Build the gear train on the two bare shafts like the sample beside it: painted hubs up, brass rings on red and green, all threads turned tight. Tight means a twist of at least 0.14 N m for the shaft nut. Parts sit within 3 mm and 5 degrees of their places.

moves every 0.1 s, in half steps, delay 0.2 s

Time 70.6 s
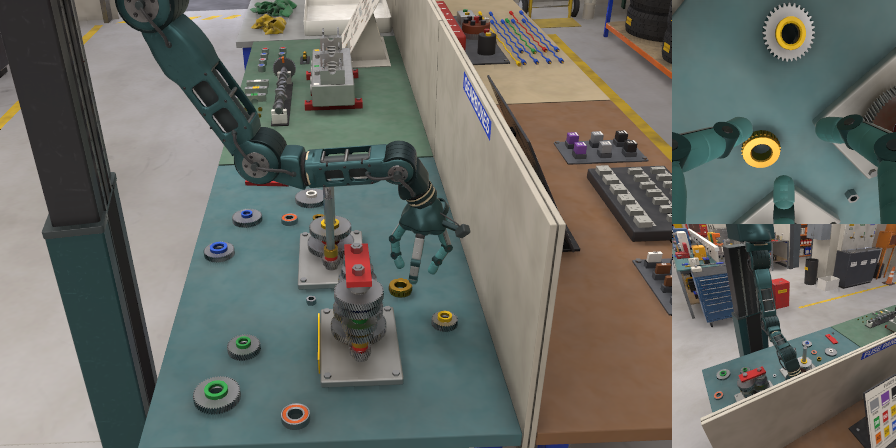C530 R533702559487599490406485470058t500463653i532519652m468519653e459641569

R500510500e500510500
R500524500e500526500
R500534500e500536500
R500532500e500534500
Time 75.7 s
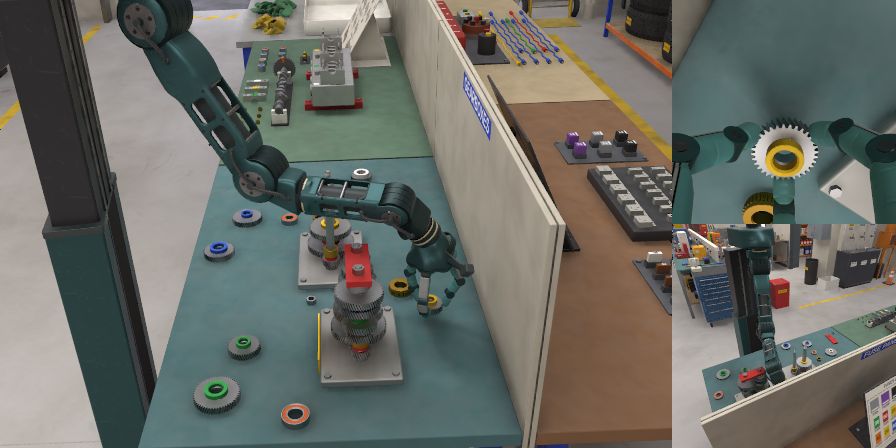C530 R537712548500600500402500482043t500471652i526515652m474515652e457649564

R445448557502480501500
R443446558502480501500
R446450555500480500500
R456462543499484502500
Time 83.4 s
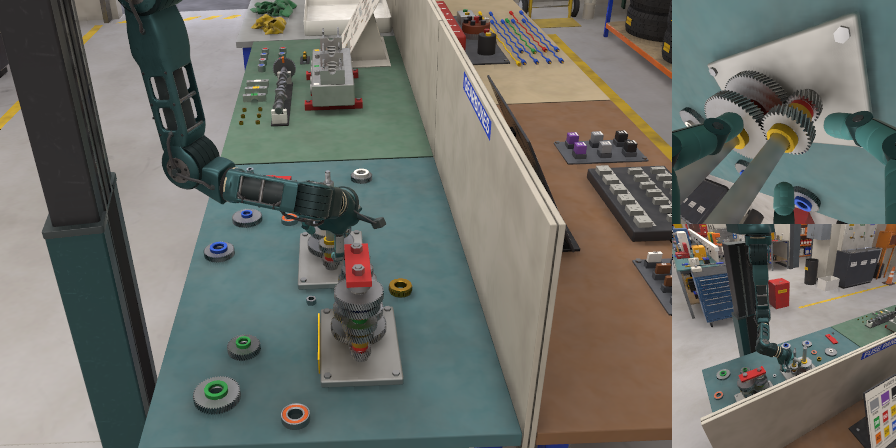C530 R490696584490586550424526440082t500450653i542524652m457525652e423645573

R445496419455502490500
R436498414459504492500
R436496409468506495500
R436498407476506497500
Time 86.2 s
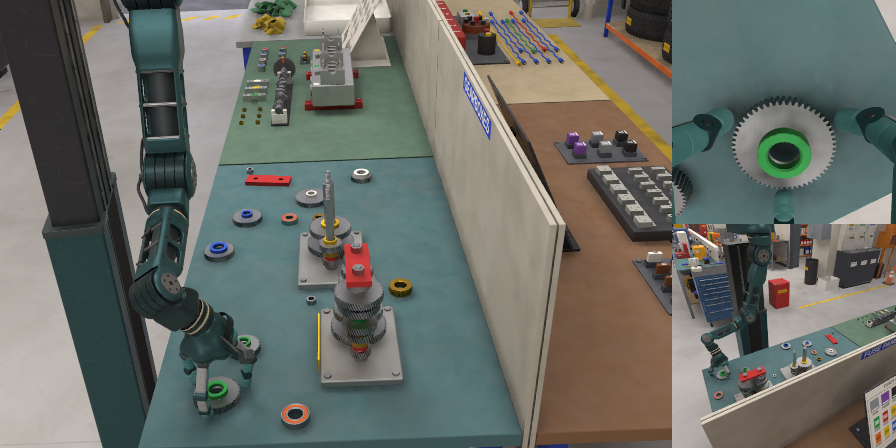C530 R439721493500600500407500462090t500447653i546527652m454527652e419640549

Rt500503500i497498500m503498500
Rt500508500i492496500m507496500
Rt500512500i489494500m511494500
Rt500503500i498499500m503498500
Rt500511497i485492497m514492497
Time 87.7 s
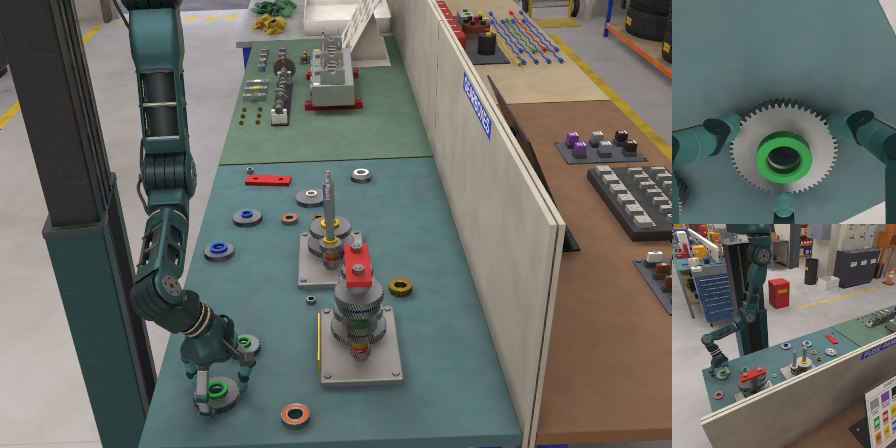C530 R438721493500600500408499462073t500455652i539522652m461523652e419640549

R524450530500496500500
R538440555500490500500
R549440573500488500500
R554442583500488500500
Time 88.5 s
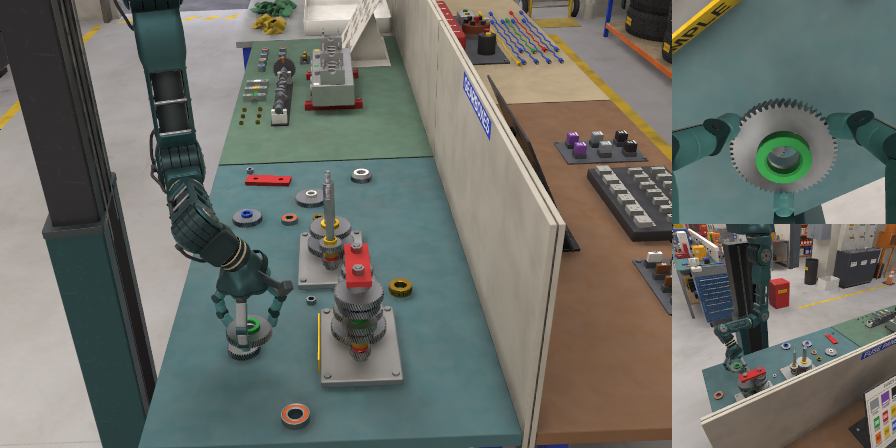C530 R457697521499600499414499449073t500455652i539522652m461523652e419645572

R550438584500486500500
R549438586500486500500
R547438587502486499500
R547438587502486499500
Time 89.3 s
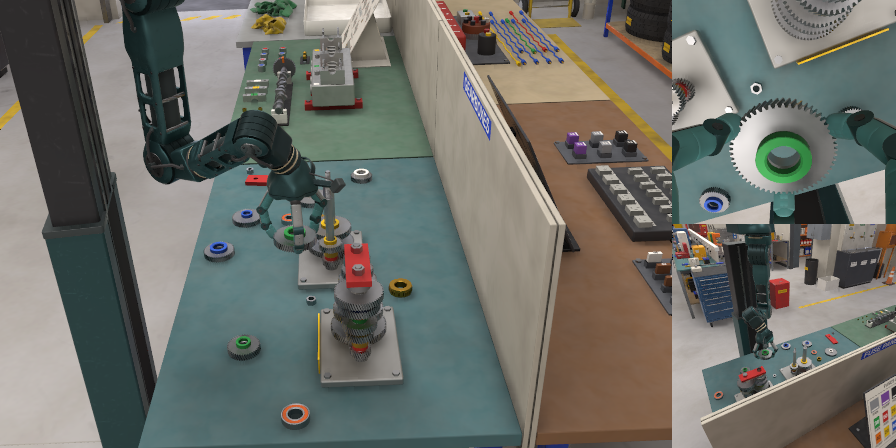C530 R476673557499600499425498434073t500455652i539522652m461523652e414645578

R546452596502488499500
R543462601502488499500
R536476607501488498500
R529488611501488498500
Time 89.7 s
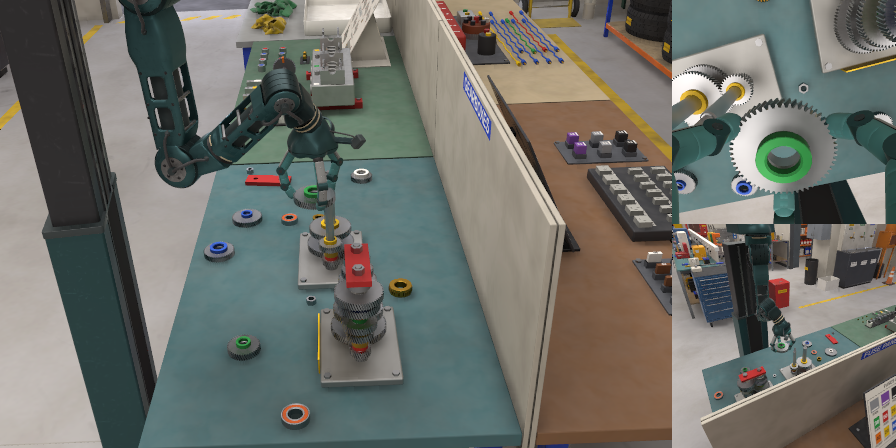C530 R485663578499600499432499426073t500455652i539522652m461523652e422645575

R521494611501488498500
R513494602501488498500
R508498578502492499500
R505504552502496499500
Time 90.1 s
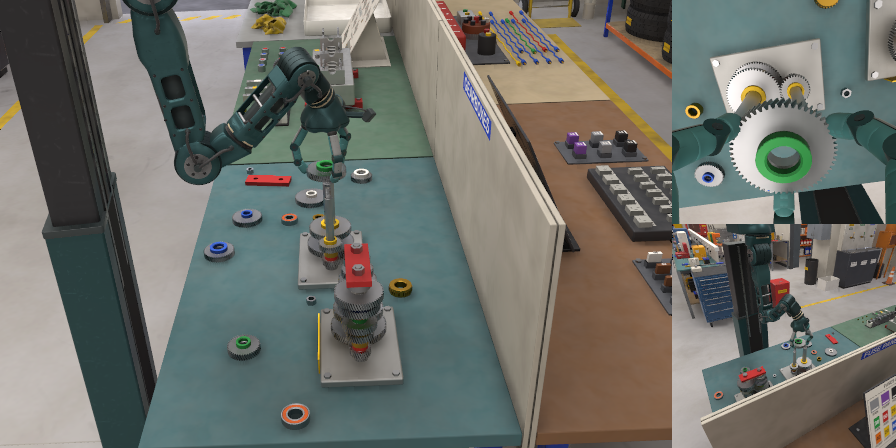C530 R490662602499600498440498420073t500455652i539522652m461523652e428644578

R503502524502498499500
Ri453471472
R501496498i453471472
Ri453471472
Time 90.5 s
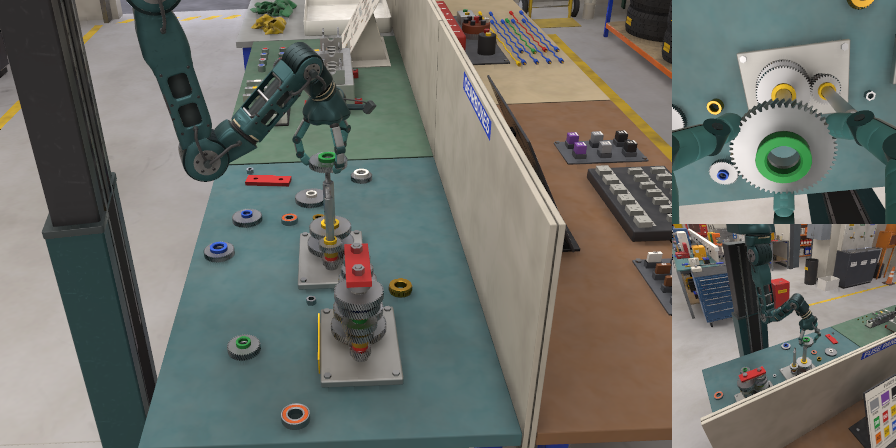C530 R490663609499600500441499419073t500455652i539522652m461523652e429644579

R500500500i453471472
R500514500i453471472
R500530500i453471472
R499538498i453471472
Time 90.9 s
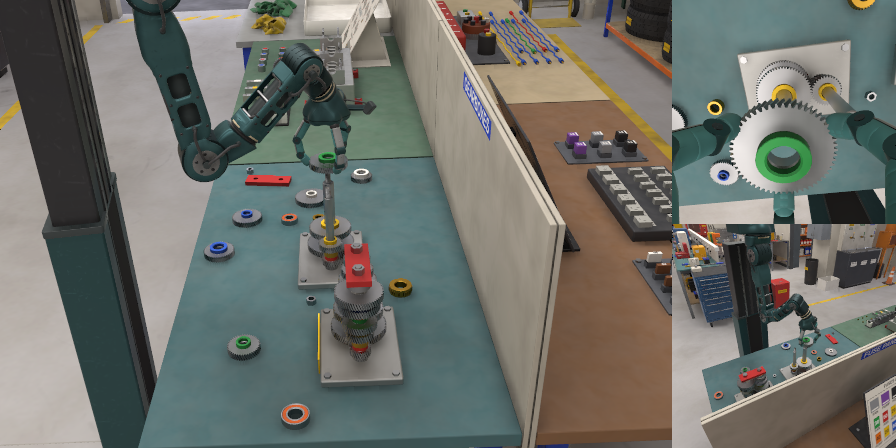C530 R490664609500600500441500419073t500455652i539522652m461523652e428644579

R499538498i453471472
R497540497i453471472
R498540499i453471472
R500536500495500503500i454471472
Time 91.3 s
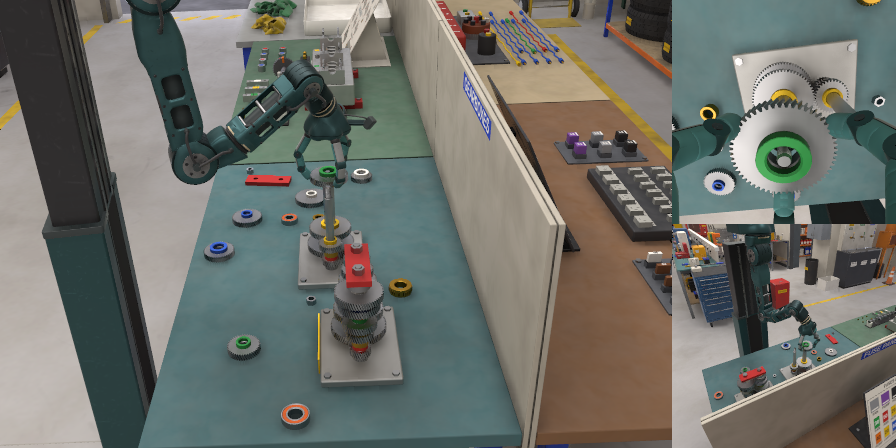C530 R490674609499600500441500419073t500455652i539522652m461523652e423645577

R503532503487500509500i453471472
R505528504481500513500i454471472
R505528504476500518500i453471472m547472473
R505534504471500520500t500539485i453471472m548472473
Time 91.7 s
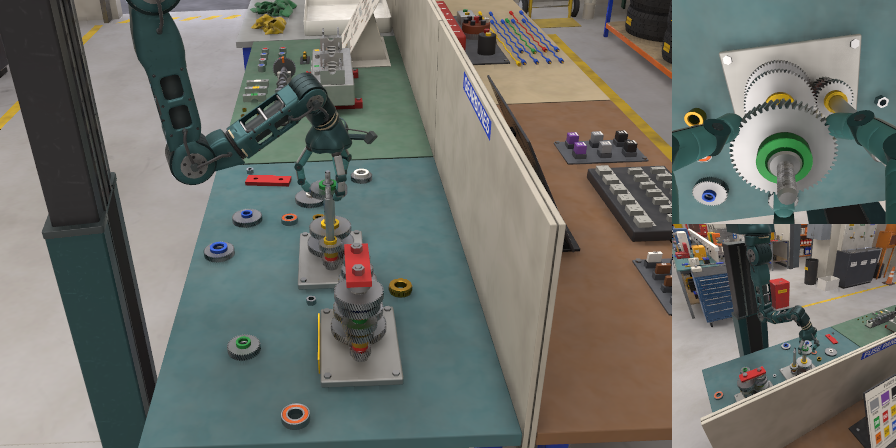C530 R490680609494600492442490419073t500456651i539522652m460523652e425644578

R504544501468500522500t500531491i463477483m538477484
R501542498470500522500t500511498i486491497m514492497
R501526498475500520500t500492501i502501501m498501501
R501518498476500518500t500489502i503502500m498501500
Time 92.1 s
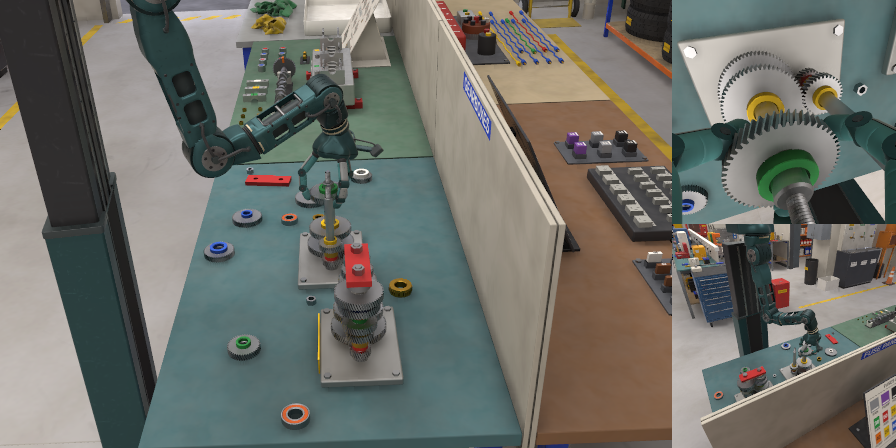C530 R489687608479594472445465424065t500465649i537521651m461522652e434643584

R501510502476500516500t500491501i503502500m498501500
R501510504476500516500
R501512504479498514500
R503514505489500509500t500501500
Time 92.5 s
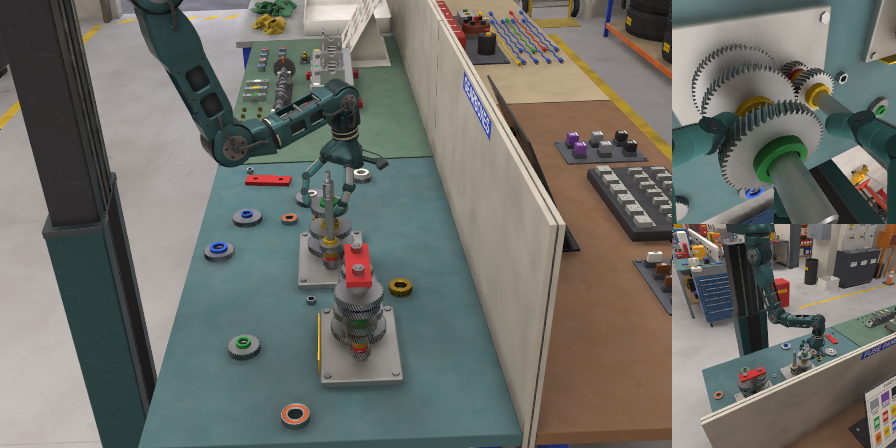C530 R489691608466582453452442434078t500451651i540523652m459524652e443640590

R503518505497500503500
R506512508t500502500
R509502513
R512500516t500501500
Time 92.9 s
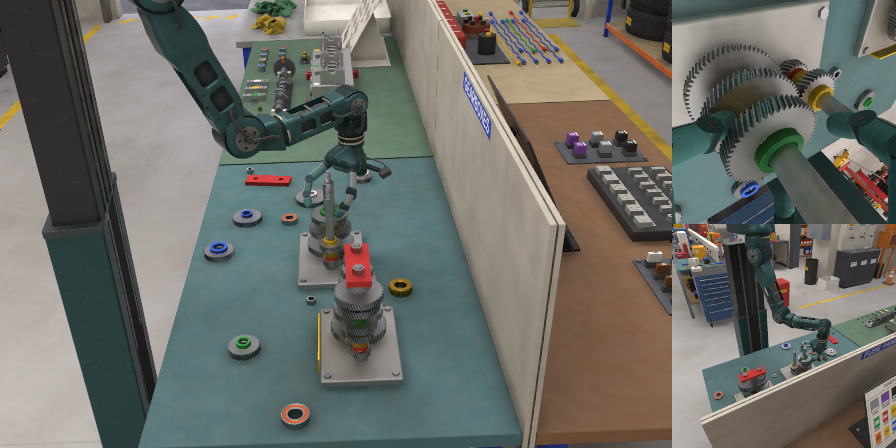C530 R490694609464579450454438436078t500453651i540523652m459524652e446638593

R510502514
R506500508
R501500502
Rt500499501i501501501
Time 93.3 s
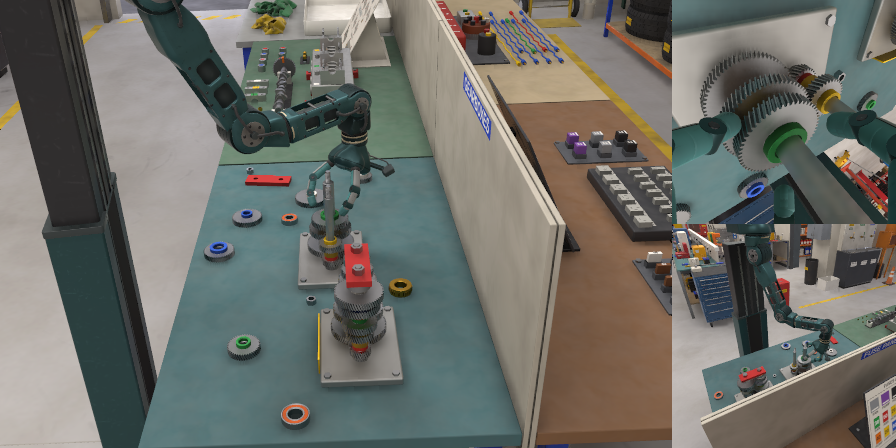C530 R492694612464579450454439436077t500454651i540523652m459524652e448637595

Rt500498501
R501496502t500502501i498499500m502499500
R509480511t500505500i494496499m506497499
R515464519502500499500t500518496i477487494m522487494
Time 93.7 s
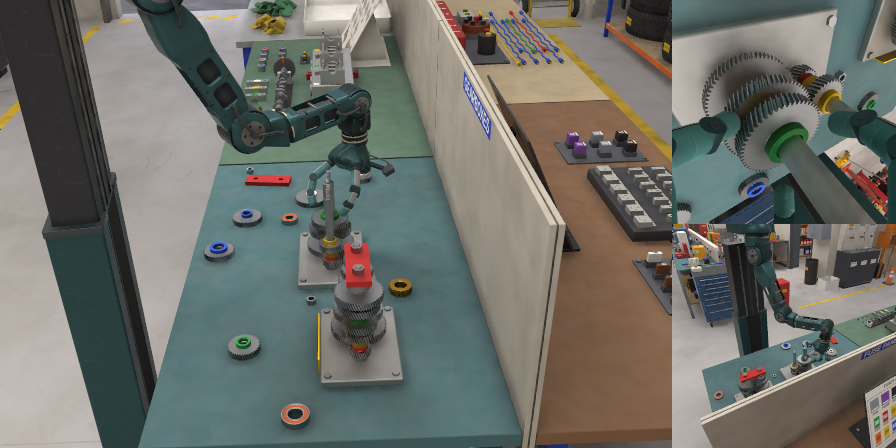C530 R492694612464579451454439436078t500453652i541524652m459524652e449637595

R512462516512500495500t500503500i497498500m503498500
R503468503519498493500t500496501i505503502m495503502
R492476477526496489500
R487482454534496485500
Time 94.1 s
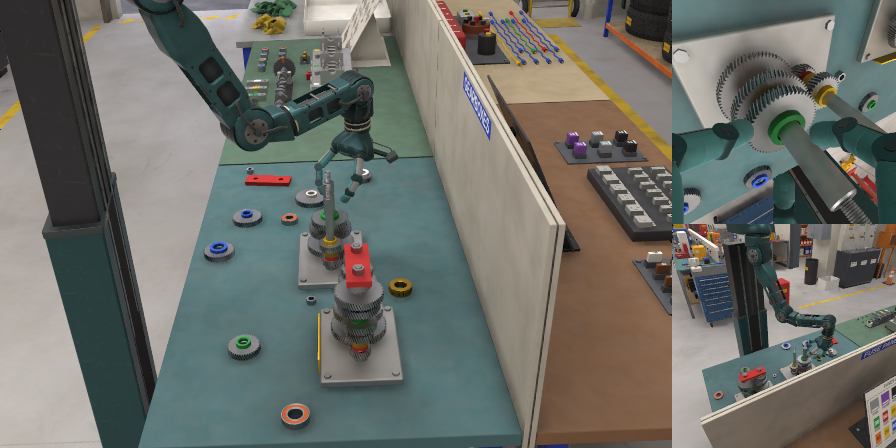C530 R495686615467584457452446431061t500460652i533519652m467519651e449637594

R490488430534496483500i502501500
R496492411533498481500
R500502396529502482500
R499512385522506482500
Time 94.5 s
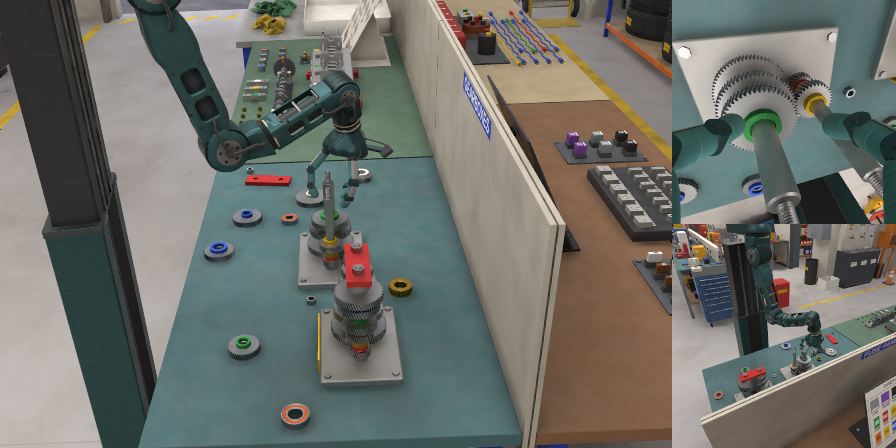C530 R493684602480596479449472419071t500456652i538522653m462522653e435643581

R487522383517508484500
R471532389514508488500
R454538396511508491500
R444542403508510494500
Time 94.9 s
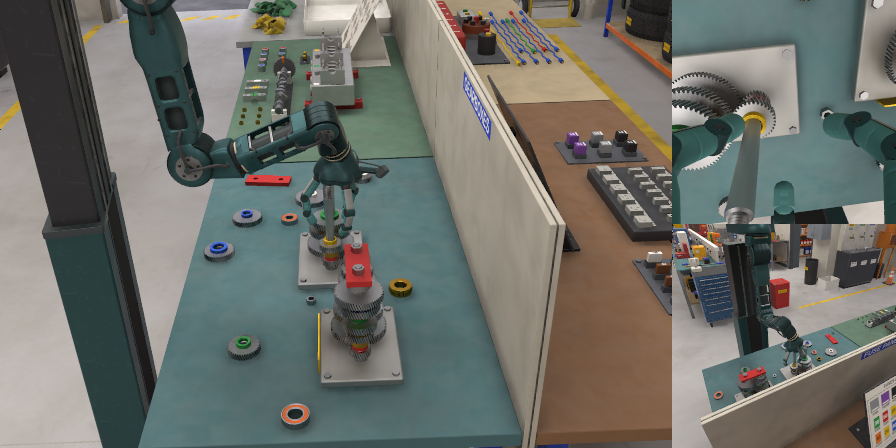C530 R491688577492600496442492419071t500456652i538522653m462522653e422645575

R436544409504510495500
R428542413501512498500
R421540417498518499500
R418536419496520499500
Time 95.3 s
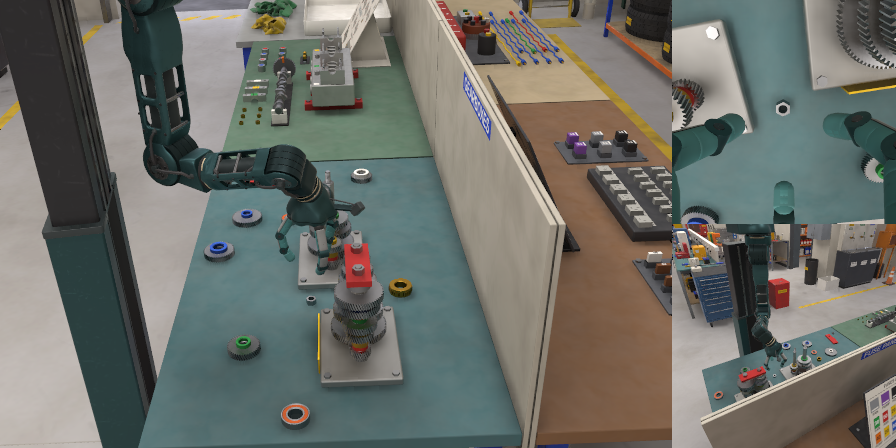C530 R477697557496600502436499423071t500456652i538522653m462522653e413645579

R421532417496524499500
R422530414498526499500
R424526414498528499500
R430522422498526501500
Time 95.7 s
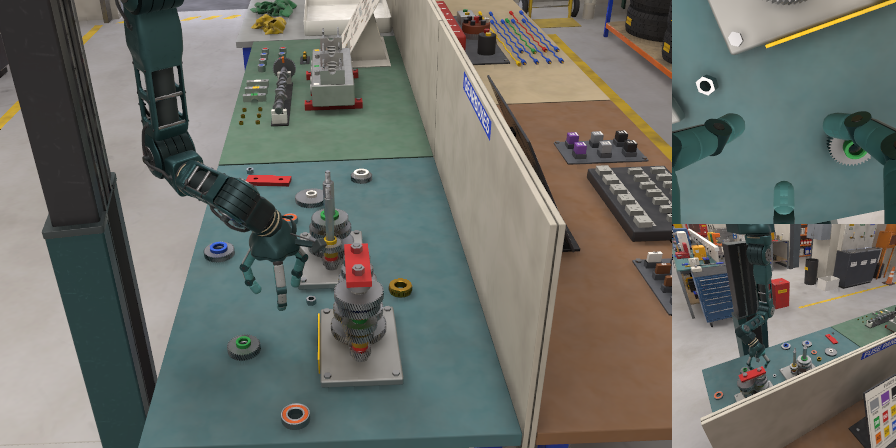C530 R460704539500600502423501436071t500456652i538522653m462522653e413644584

R447522442497520503500
R465524464497514503500
R482516482
hold
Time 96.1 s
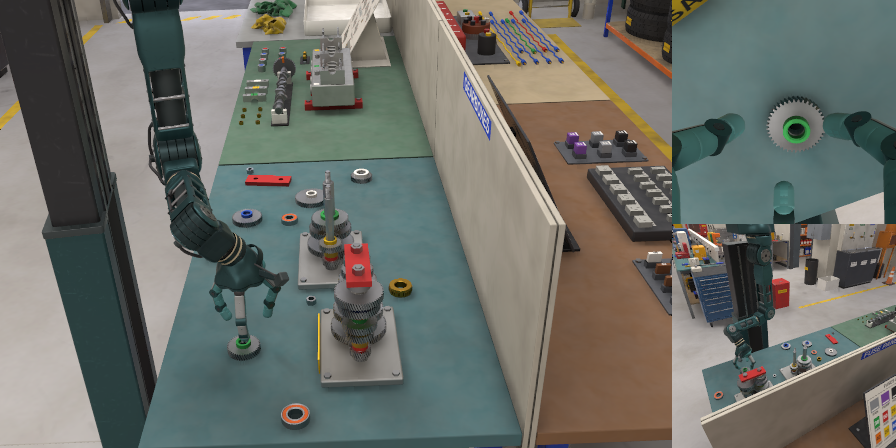C530 R448709526501600501414501449071t500456652i538522653m462522653e416645581

hold
R500500500
R498502499
R500514500
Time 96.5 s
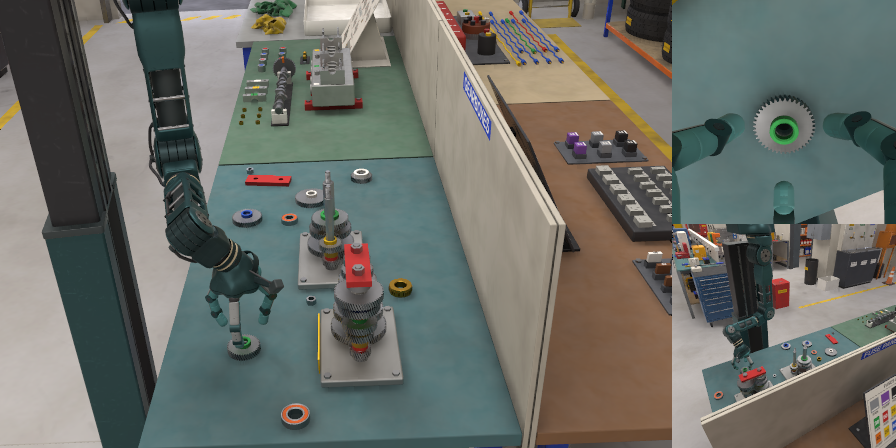C530 R447710526500600500414500449071t500456652i538522653m462522653e416645581

R500528500
R500538500
R500542500
R500536500
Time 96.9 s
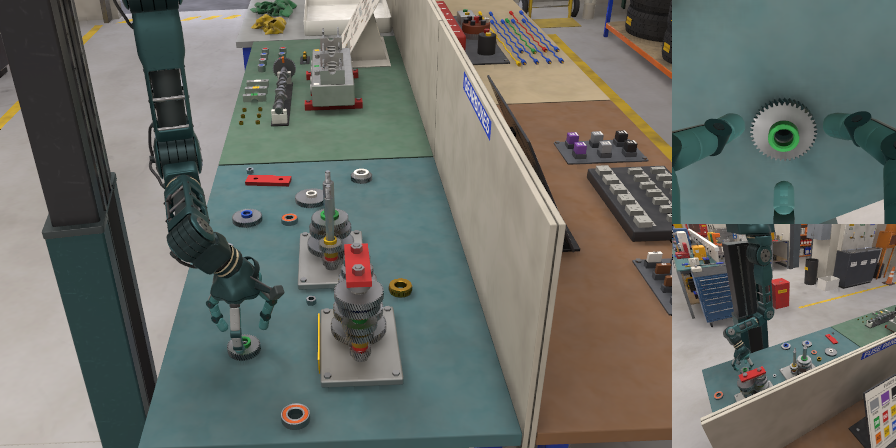C530 R447715526500600500414500449071t500456652i538522653m462522653e417645580

R500524500
R500512500
hold
hold
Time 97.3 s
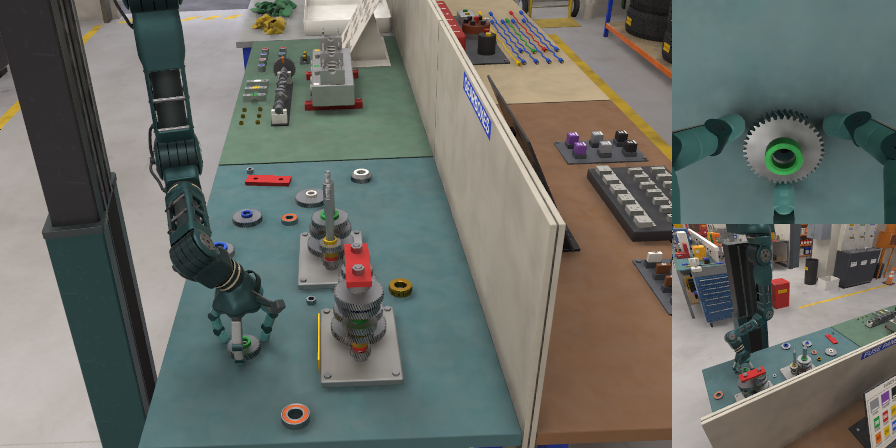C530 R447721526500600500414500449071t500456652i538522652m462522653e417645578

Rt500502500i498499500m502499500
Rt500508500i493496500m507496500
Rt500512500i490494500m510494500
Rt500511500i490494500m510494500
Rt500501499i498499499m503498499
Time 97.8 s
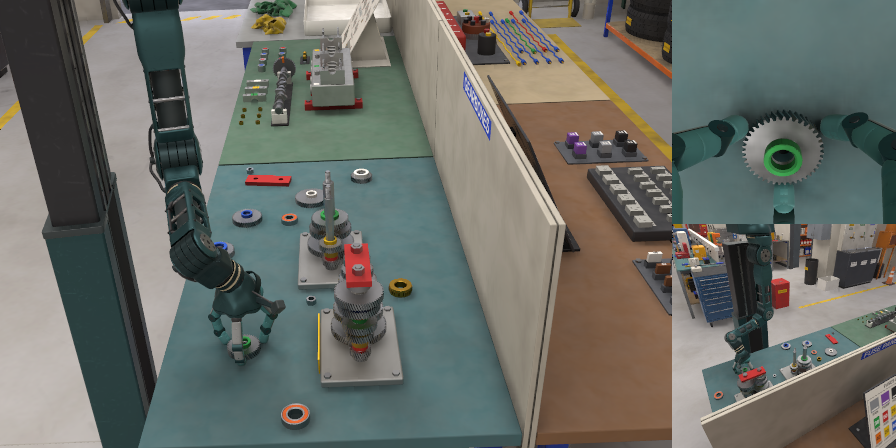C530 R447721526499600500414499449059t500463652i533519652m467519653e417645578

Rt500505498i492496497m508495497
Rt500510496i487492494m514492494
Ri486492495m514492495
hold
Rt500510497i488493496
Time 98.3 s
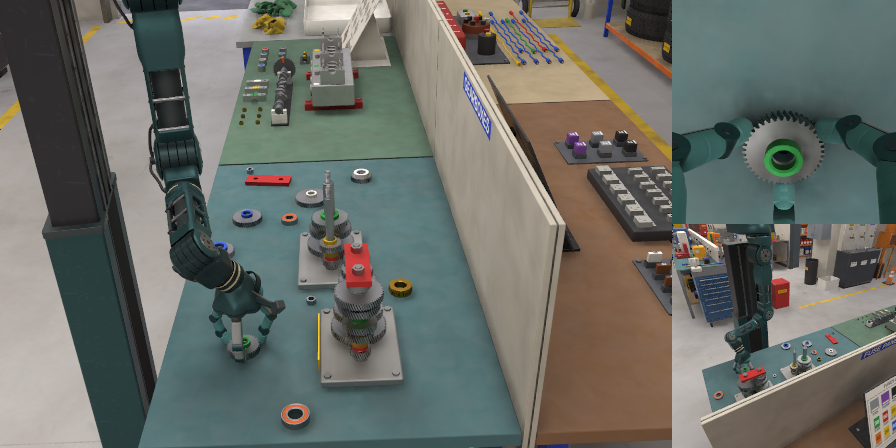C530 R447721526499600500414500449056t500464652i531518652m468518652e417645578

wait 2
R505476506
R510452514
R527438533500496500500
R544430555500492500500
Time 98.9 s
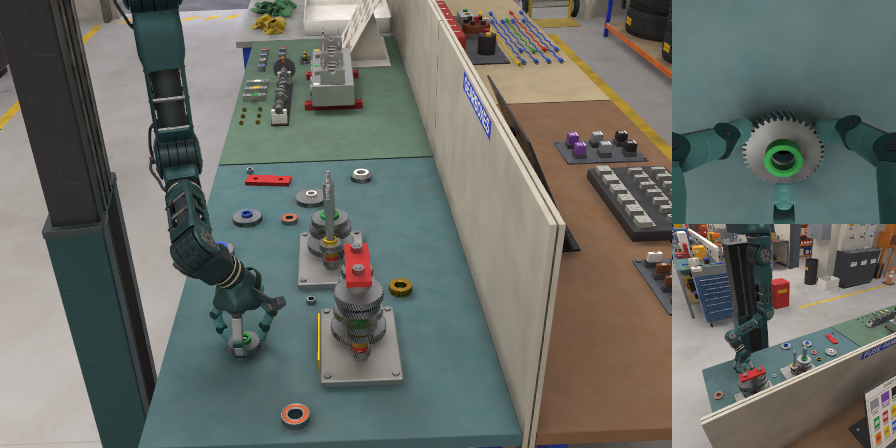C530 R448716527500600500414500449056t500464652i531518652m468518652e416645581

R552424568500490500500
R555420573501490498500
R555420573501490498500
R553422573500490500500
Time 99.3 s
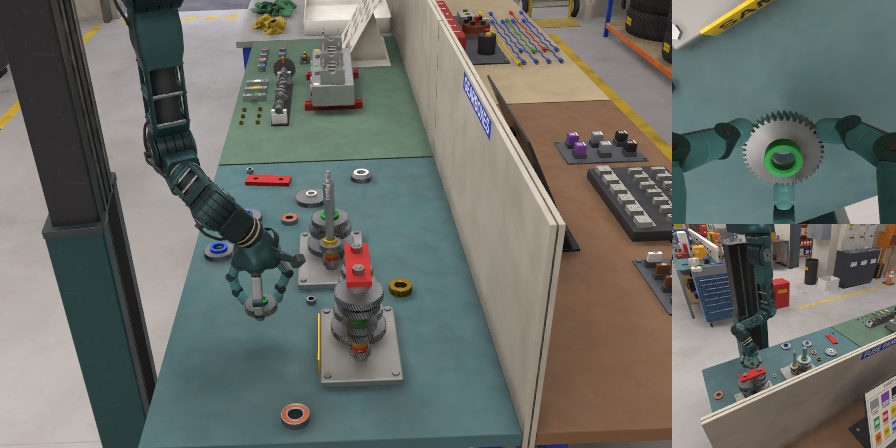C530 R459700541499600499417499444056t500464652i531518652m468518652e410644587

R553422574502490501500
R552422576502490499500
R554424577501490498500
R554424577501490498500
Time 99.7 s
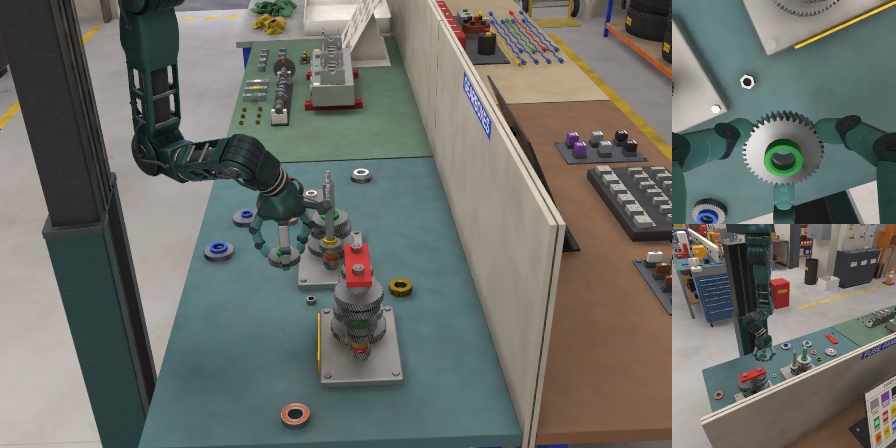C530 R470683557499600499422499437056t500464652i531518652m468518652e406644584

R551422578502490499500
R551426580502490501500
R552440583502490501500
R550458584502492499500
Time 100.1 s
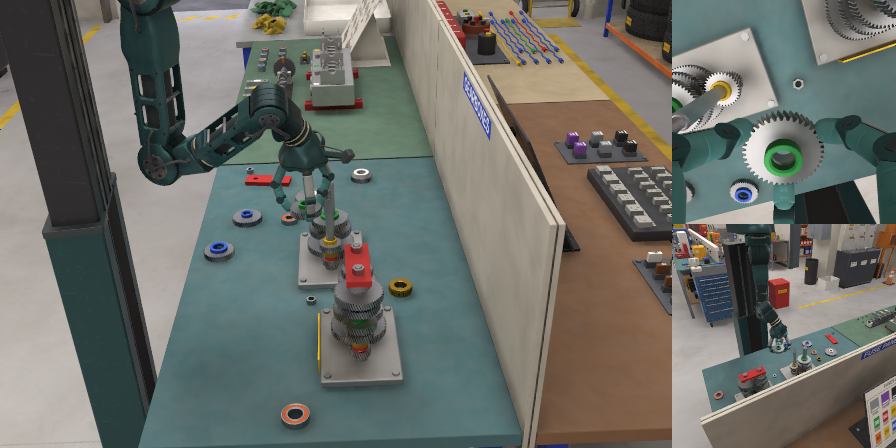C530 R481667575499600499427499431056t500464652i531518652m468518652e415645576

R537482570502494499500
R523500549
R510504524i488492496m513491496
Ri488492496m513491496
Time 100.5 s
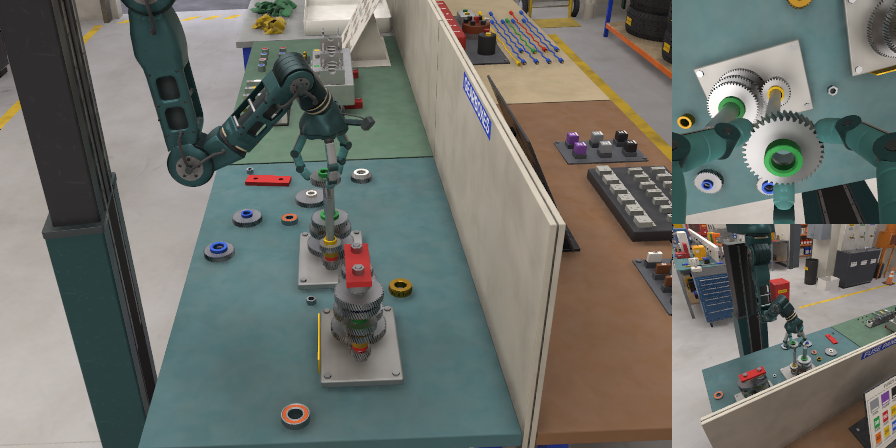C530 R490662591499600500431499428056t500464652i531518652m468518652e425644576

R501498498i488492496m513491496
Ri488492496m513491496
Ri488492496m513491496
Ri488492496m513491495
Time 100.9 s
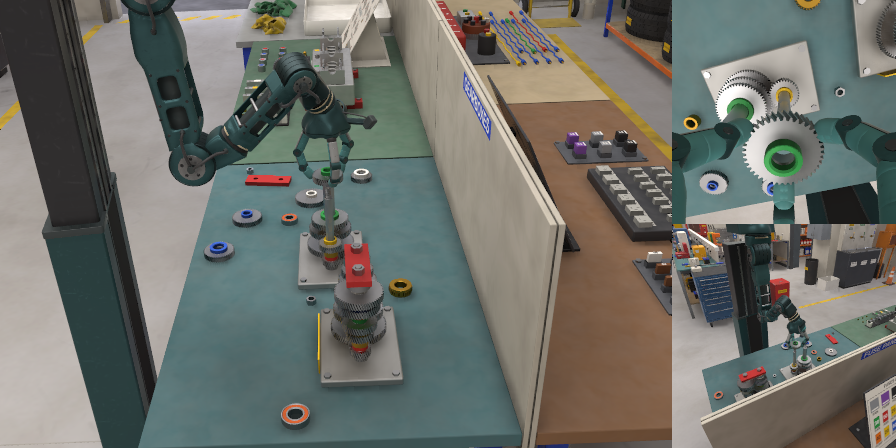C530 R490662591500600500430500428056t500464652i531518652m468518652e425644576

R500508500i488492496m513491495
R498524499i488492496m512491495
R499536498i488492496m512491496
R499540498i488492496m512491496
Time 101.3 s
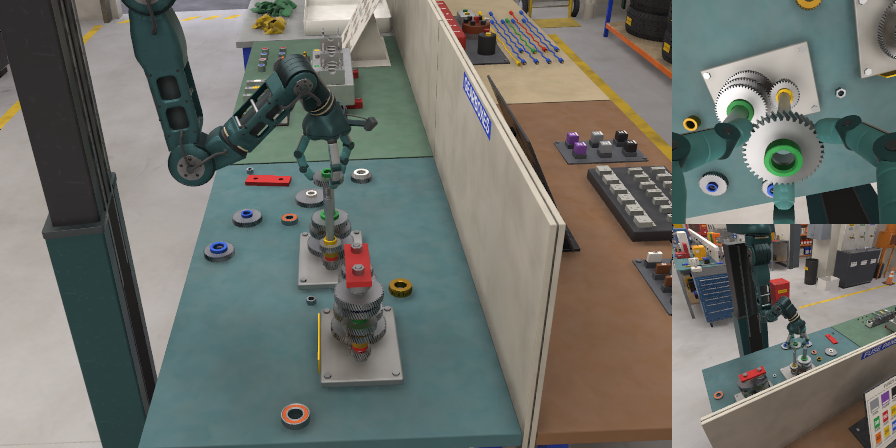C530 R490665591500600500431500428056t500464652i531518652m468518652e424645576

R500540500i488492496m512491496
R500542500i488492496m512491496
R500540500502498501500i488492496m512491496
R501534498508500500500i489492496m513490495
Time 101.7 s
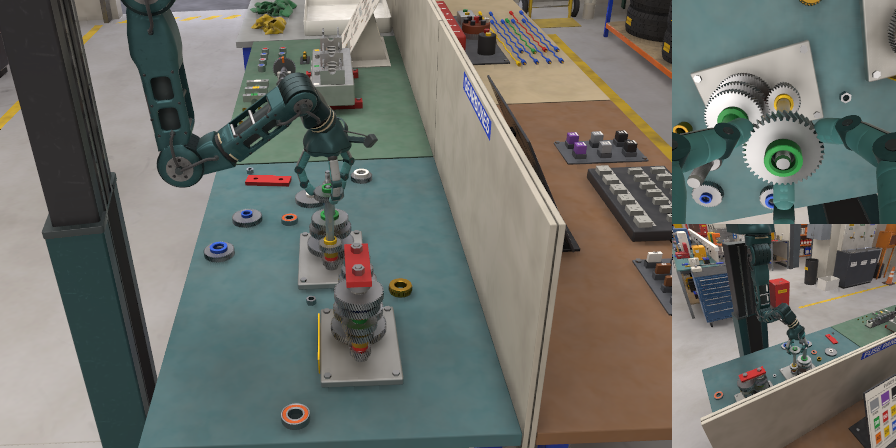C530 R490676591499600500431500428056t500464652i531518652m468518652e418645576

R501526496518500503500i489492496m513490495
R504522495525500508500i489492496m512490496
R504520495529500509500i489492497m513490496
R502522494531500509500i489492497m513490495
